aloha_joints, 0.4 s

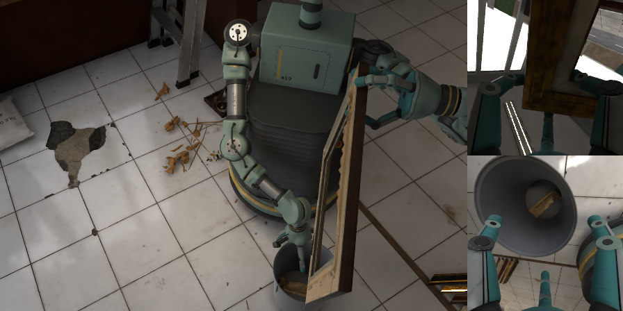R joints 56 -5 -88 57 -142 78 26, 492 118 335, 5 17 -98, -96 -27 -10, 142, tips 0 -82 147, 70 41 147, -70 41 147. L joints 101 40 -44 72 -60 82 89, 507 140 1141, 5 -100 2, 57 1 -82, 76, tips 0 51 146, 33 -23 146, -43 -16 146. Torso joints 24. Camera 1131 64 1713, -57 -16 -81, -26 97 -1
[1.756, 0.704, -0.775, 1.263, -1.055, 1.428, 1.545, 0.53, 0.000, 0.051, 0.146, 0.033, -0.023, 0.146, -0.043, -0.016, 0.146, 0.985, -0.090, -1.531, 0.994, -2.482, 1.369, 0.459, 1.00, 0.000, -0.082, 0.147, 0.070, 0.041, 0.147, -0.070, 0.041, 0.147, 0.024]

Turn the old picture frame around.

[1.757, 0.703, -0.772, 1.262, -1.057, 1.428, 1.526, 0.43, 0.000, 0.011, 0.134, -0.006, 0.004, 0.123, 0.007, 0.004, 0.123, 0.991, -0.070, -1.528, 1.026, -2.477, 1.378, 0.462, 0.98, 0.000, -0.075, 0.147, 0.064, 0.037, 0.147, -0.064, 0.037, 0.146, 0.024]
